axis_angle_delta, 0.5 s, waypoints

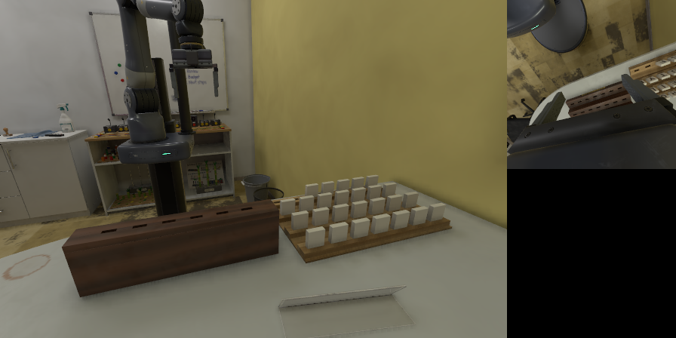R 354 240 358, 0 0 -100, 0 100 0, 110. Base. Camera 1118 278 359, -93 16 -32, 18 98 -3

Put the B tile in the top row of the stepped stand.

position: 0.0 0.1 0.0; rotation: -1.00 -0.03 0.00 0.1
base: 3.1 12.8 0.1
